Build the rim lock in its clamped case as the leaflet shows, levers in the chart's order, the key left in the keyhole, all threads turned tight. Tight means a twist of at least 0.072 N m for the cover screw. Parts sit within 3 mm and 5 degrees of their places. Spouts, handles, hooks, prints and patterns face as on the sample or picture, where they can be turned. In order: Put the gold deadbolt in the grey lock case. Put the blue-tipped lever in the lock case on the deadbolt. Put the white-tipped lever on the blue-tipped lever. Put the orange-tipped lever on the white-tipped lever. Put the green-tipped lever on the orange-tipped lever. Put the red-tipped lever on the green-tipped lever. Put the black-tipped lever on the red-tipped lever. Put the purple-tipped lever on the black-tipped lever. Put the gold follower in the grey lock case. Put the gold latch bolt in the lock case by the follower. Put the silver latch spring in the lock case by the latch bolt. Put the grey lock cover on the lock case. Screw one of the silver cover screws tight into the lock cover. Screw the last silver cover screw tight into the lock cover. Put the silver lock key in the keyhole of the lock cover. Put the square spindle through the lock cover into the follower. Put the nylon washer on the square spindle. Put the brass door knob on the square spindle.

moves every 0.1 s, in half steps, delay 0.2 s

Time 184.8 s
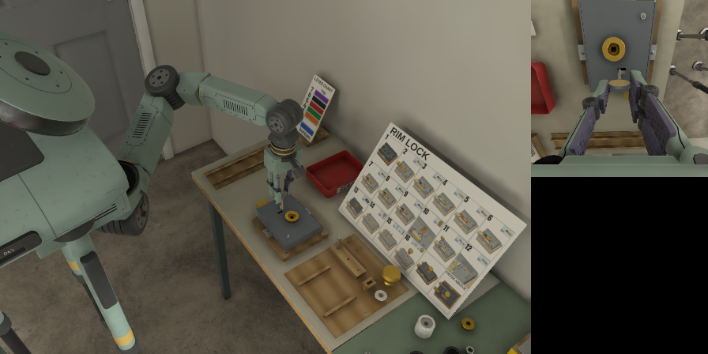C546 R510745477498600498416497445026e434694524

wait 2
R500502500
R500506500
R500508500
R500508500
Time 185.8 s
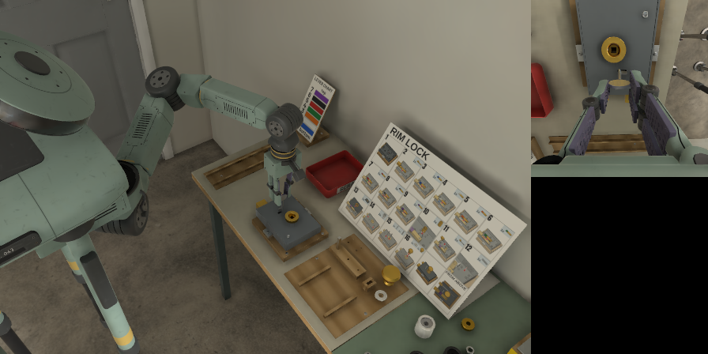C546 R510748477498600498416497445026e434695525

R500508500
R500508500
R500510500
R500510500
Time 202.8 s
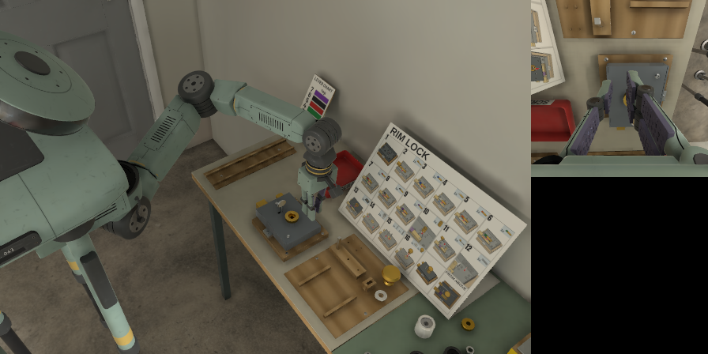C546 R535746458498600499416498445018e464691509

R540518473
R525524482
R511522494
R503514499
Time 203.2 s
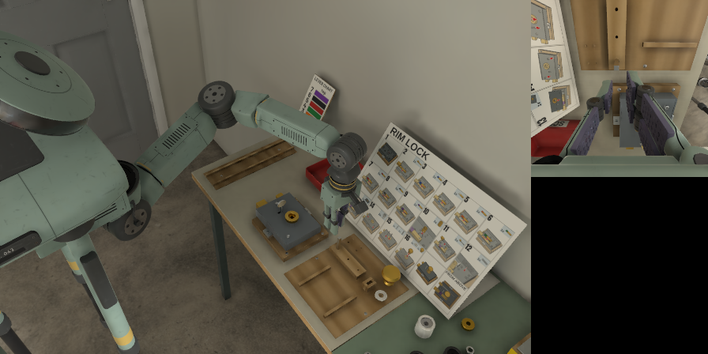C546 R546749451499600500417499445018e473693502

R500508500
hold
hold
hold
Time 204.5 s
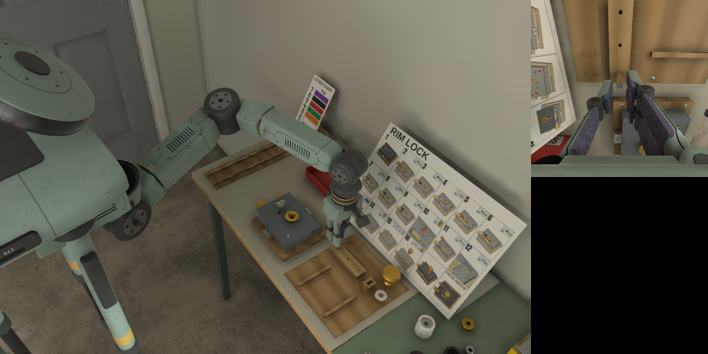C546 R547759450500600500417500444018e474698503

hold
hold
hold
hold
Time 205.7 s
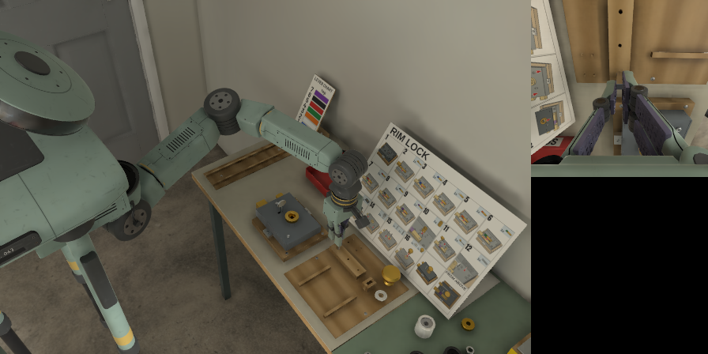C546 R547759450500600500417500444007e474697503

R497448501
R488442508
R476446516
R455460529500502500500
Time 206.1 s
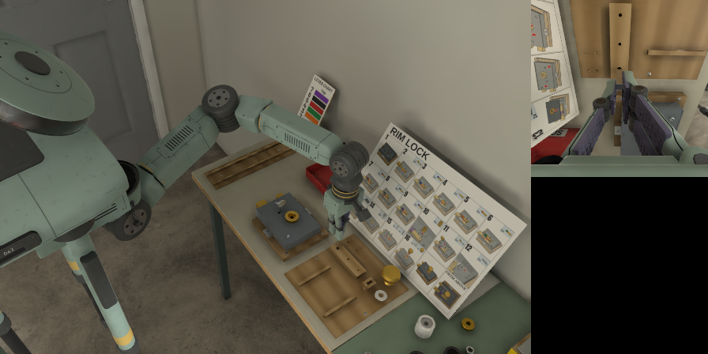C546 R547749450500600500417500444007e472693503

R437476541
R421484553
R416486556
R420488551
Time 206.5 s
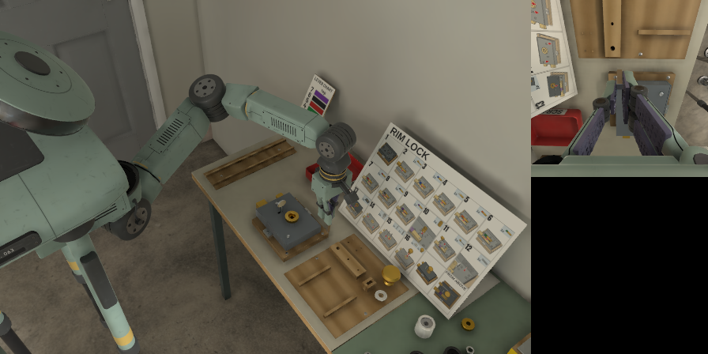C546 R536742458501600500417501445007e459689511

R434494544499502502500
R452508532
R467522521
R485524511
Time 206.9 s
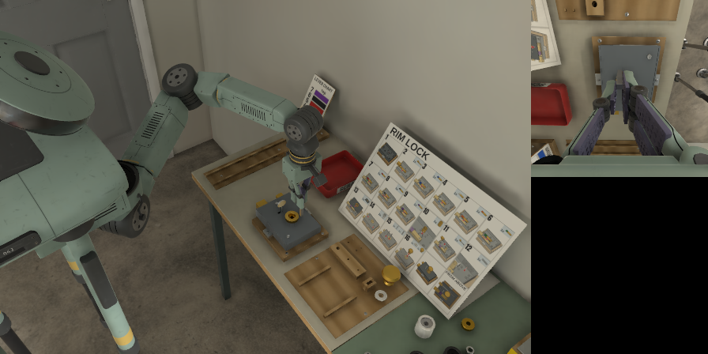C546 R519740468501600500416501445007e443689519

R496520505
R500510500
hold
hold
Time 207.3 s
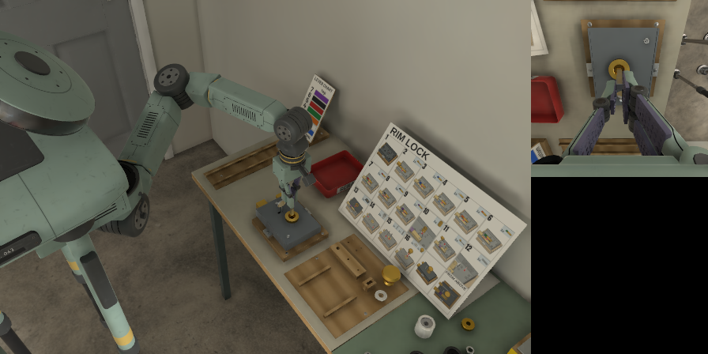C546 R516745470500600500416500445007e441691521

R500500500
R502504501
R502508501
R500510500500498500500
R500510500
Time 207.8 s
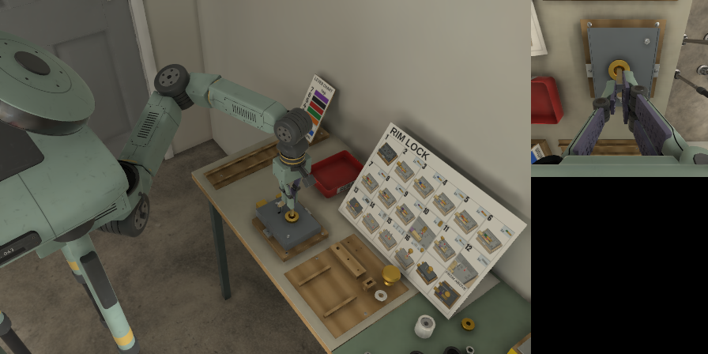C546 R516745470500600500416500445007e442691521

R499508502
R500510500
R500510500
R500510500
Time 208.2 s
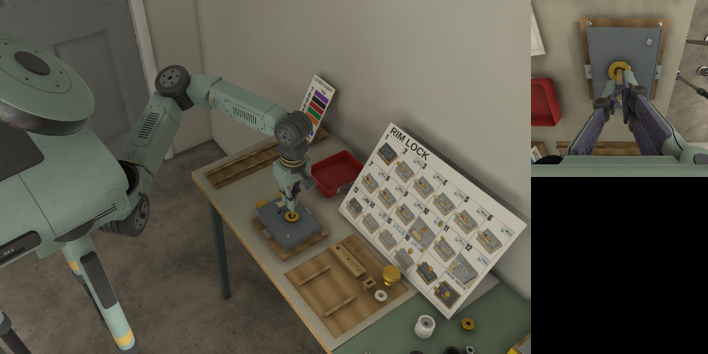C546 R516747470500600500417500445007e442692521

R500510500
R500510500
R500510500
R500510500
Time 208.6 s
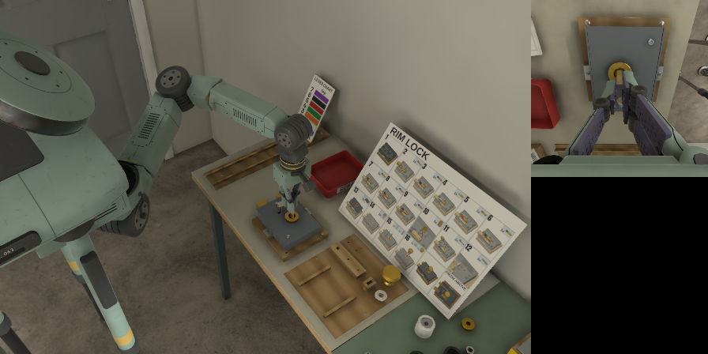C546 R516750470500600500417500445007e442693522

R500510500
R500510500
R500510500
R500510500
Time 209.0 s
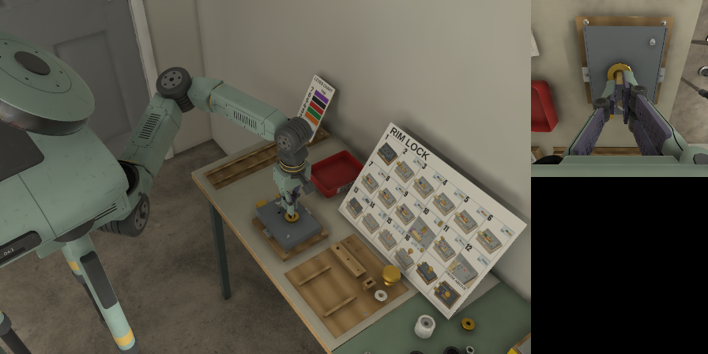C546 R516752470500600500417500445007e442694522

R500508500
R500506500
R500504500
hold
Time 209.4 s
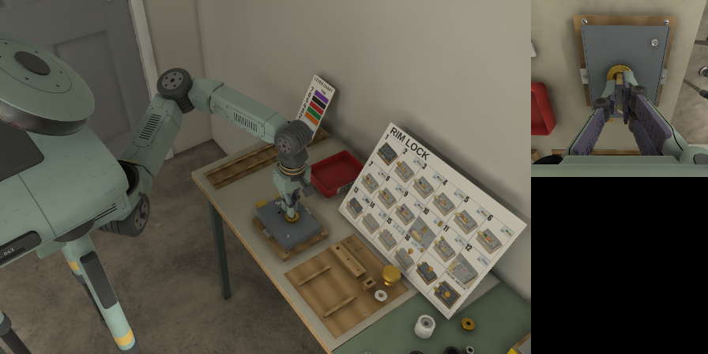C546 R516754470500600500417500445007e442695522

hold
R500502500500500500510
R500502500500500500509
hold
hold
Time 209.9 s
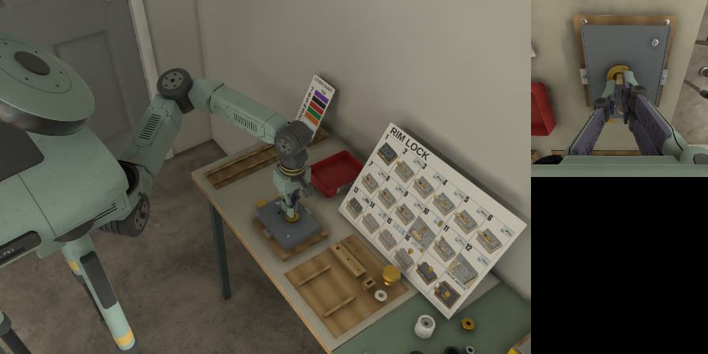C546 R516754470500600500417500445009e442695522

hold
hold
R500494500
R500486500
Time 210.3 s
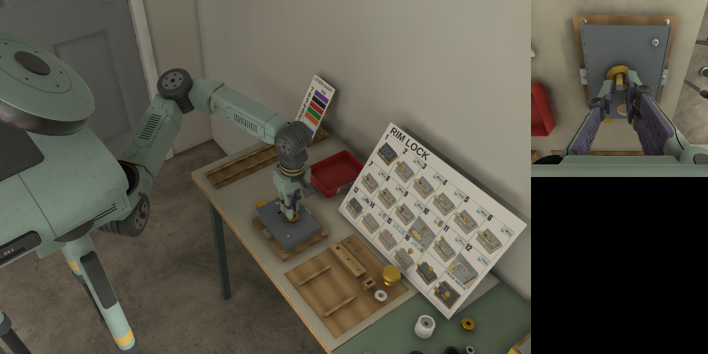C546 R516754470500600500417500445016e442695522

R501470498
R503450497
R514446487500502500522
R532460466
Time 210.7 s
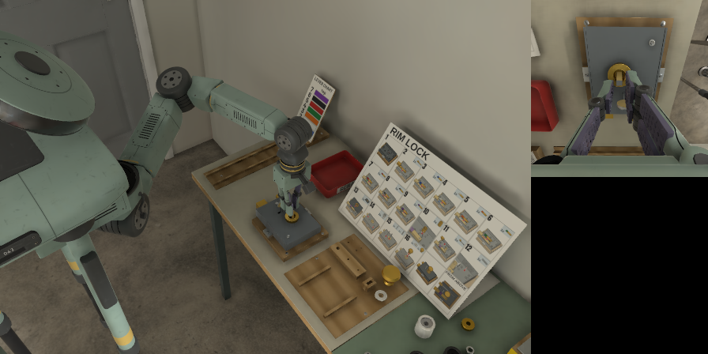C546 R517748470500600500417500445016e442692521

R551482446
R563504433502502501500
R571516424500504500500
R579520416500504500500
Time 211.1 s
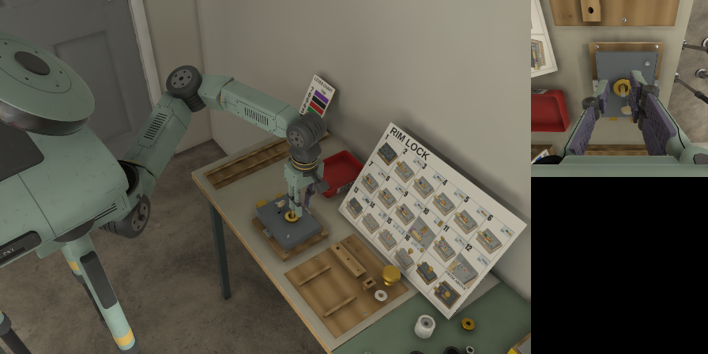C546 R527743460500600500416500446035e455689514

R581522415500504500500
R583522411501504498500
R585522412499504497500
R585522412499504497500
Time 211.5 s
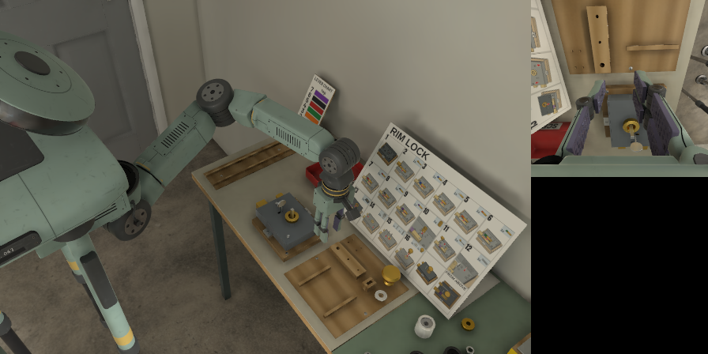C546 R544747441499600500414499448038e476691499

R582522413501504498500
R578520418501504498500
R569522429
R558526440499502497500
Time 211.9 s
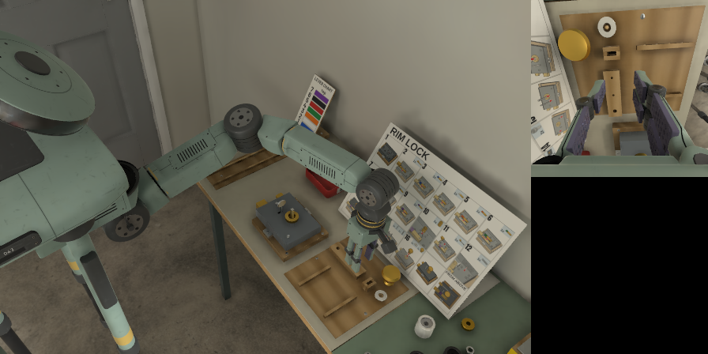C546 R562751422499600500413499451038e492696478

R543534455499502497500
R525540476
R512538492
R505528498
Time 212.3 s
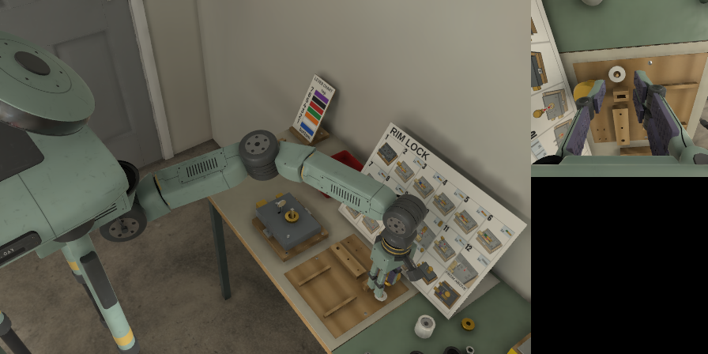C546 R572758412499600500412499452038e498702464

R500516500
hold
hold
hold
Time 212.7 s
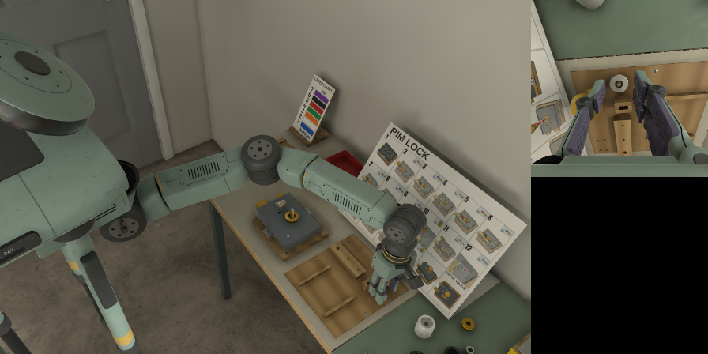C546 R572762412500600500412500452038e499704464

R502506501
R502514501
R499524502500502500500
R499530502
R500524500
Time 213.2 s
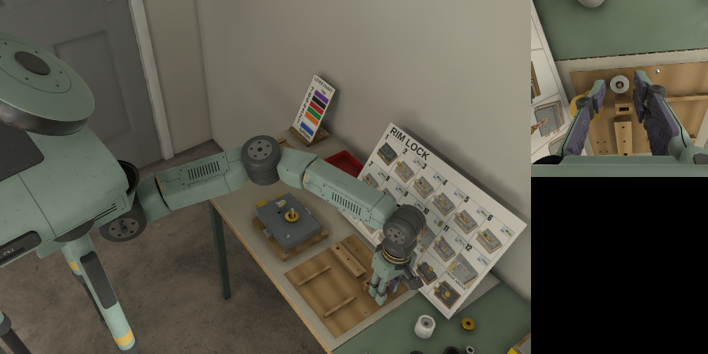C546 R572764412500600500412500452038e499705465

R500514500
R498506499
hold
R500500500
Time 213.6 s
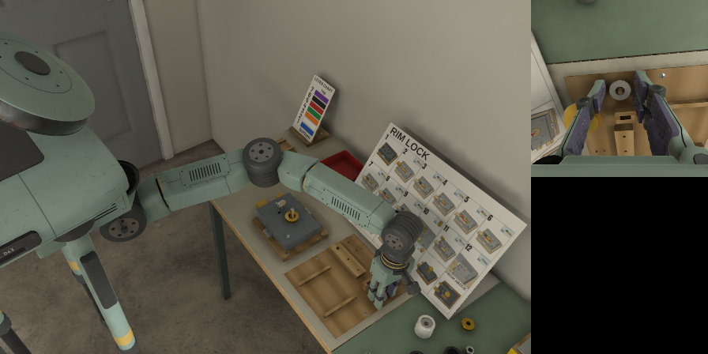C546 R572769412500600500412500453038e499707465

R502500501500500500486
hold
hold
hold
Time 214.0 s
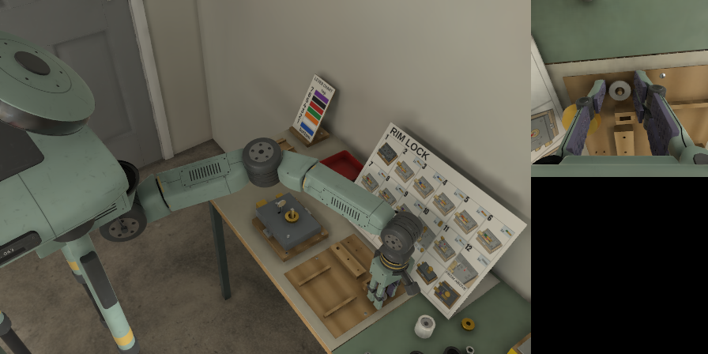C546 R572769412500600500412500453034e499707465

hold
hold
R500500500500500500494
hold
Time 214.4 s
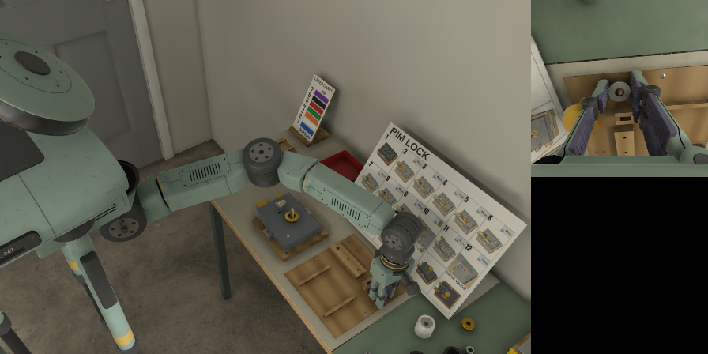C546 R572769412500600500412500453028e499707465

hold
hold
hold
R498490499
R498478499
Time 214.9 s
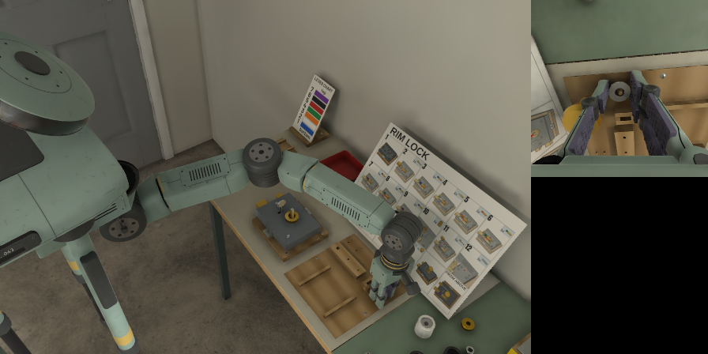C546 R572769412500600500412500453028e499707465

R500460500
R499446502
R488444512
R475452529500498500500
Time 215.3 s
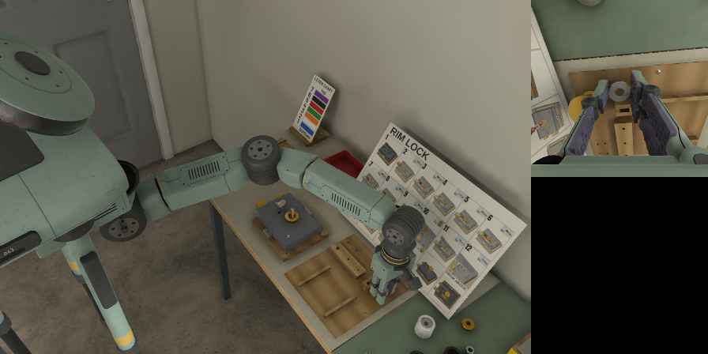C546 R572761412500600500412500453028e498703465

R456464547
R442478560500498500500
R430482573500496500500
R421480584501496503500
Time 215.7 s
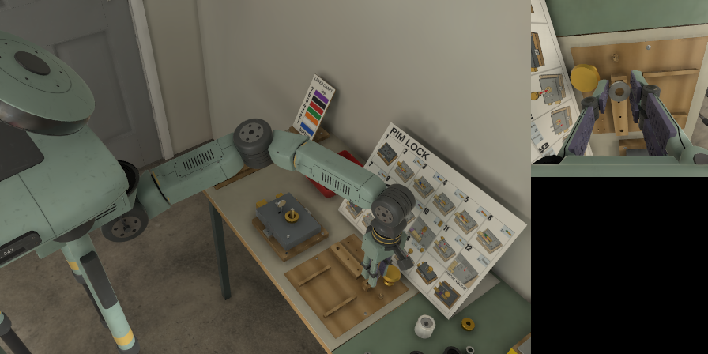C546 R563753422501600500412501452028e492697478

R418478587500496504500
R416478586
R415478588499496502500
R417478589
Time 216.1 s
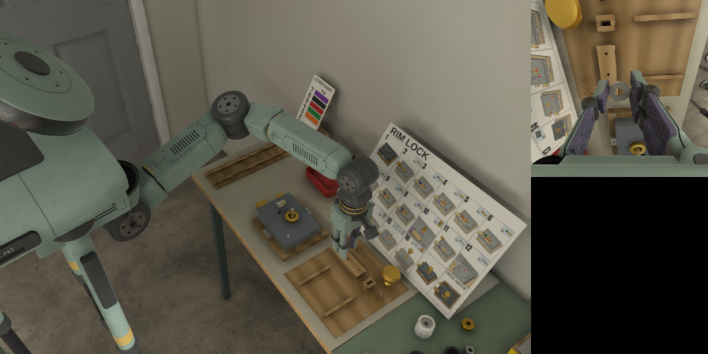C546 R545748440501600500414501449028e476692498

R420480586499496502500
R426482577
R434488570501496503500
R446496555
